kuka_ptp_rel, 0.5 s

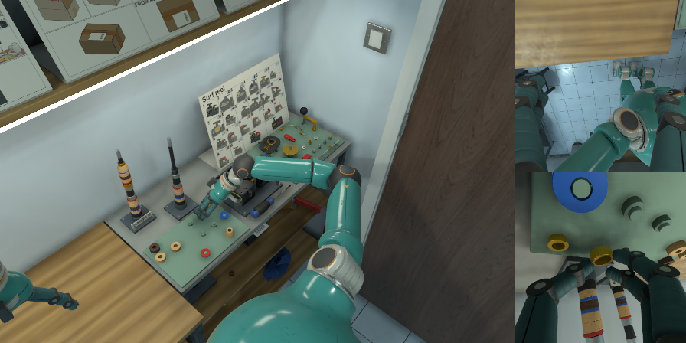R joints 84 78 -52 103 95 -52 -87, 601 -189 38, 36 51 -78, -66 73 18, 17, tips 0 -16 145, 12 22 147, -12 13 145. L joints 54 141 14 97 -32 115 -58, 293 328 396, 0 0 -100, 0 -100 0, 126, tips 0 75 145, 12 -74 147, -12 -74 147. Torso joints 354. Base. Camera -176 228 1058, 55 -46 -70, -64 -77 1

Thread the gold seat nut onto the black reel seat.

R: PTP_REL {A1 11.14, A2 1.04, A3 2.45, A4 -4.29, A5 7.55, A6 -11.36, A7 -0.88}
R: GRIP(1.1)
R: SET_index({index_x 0.0, index_y -2.6, index_z -1.3})
R: SET_middle({middle_x 0.0, middle_y -1.0, middle_z -0.3})
L: PTP_REL {A1 -0.04, A2 -0.09, A3 -0.06, A4 0.19, A5 -0.05, A6 -0.13, A7 0.05}
SET_torso({t1 0.9})
